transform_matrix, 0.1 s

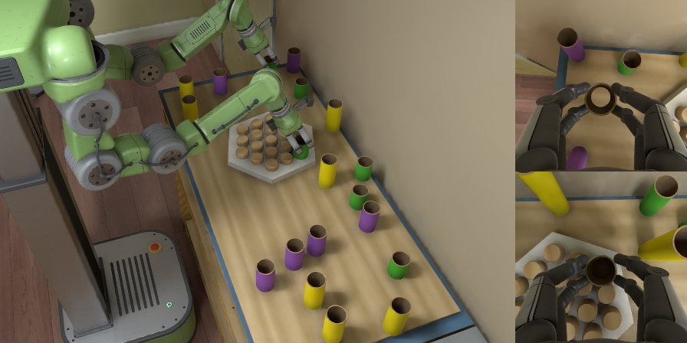R 620 -89 90, 43 -2 -90, 1 -100 2, 36, tips 19 -25 147, 18 26 147, -18 27 146, -18 -26 146. L 644 254 132, 47 3 -88, 6 -100 -1, 29, tips 19 22 147, 18 -23 147, -18 -23 146, -18 22 146. Base. Camera 146 -1099 1165, 22 64 -74, 95 -32 0
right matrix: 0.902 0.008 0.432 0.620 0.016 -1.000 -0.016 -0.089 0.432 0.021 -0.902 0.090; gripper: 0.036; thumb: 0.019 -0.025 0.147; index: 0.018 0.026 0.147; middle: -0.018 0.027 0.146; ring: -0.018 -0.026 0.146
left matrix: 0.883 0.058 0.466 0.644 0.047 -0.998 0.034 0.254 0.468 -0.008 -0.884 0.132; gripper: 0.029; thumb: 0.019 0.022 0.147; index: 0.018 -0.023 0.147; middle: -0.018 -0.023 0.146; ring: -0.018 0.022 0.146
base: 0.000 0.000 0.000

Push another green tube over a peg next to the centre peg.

right matrix: 0.901 0.008 0.434 0.622 0.016 -1.000 -0.015 -0.090 0.434 0.021 -0.901 0.116; gripper: 0.058; thumb: 0.019 -0.038 0.146; index: 0.018 0.036 0.147; middle: -0.018 0.036 0.146; ring: -0.018 -0.037 0.146
left matrix: 0.885 0.014 0.466 0.637 0.008 -1.000 0.014 0.210 0.466 -0.009 -0.885 0.139; gripper: 0.014; thumb: 0.018 0.013 0.144; index: 0.018 -0.012 0.143; middle: -0.018 -0.011 0.143; ring: -0.018 0.011 0.143
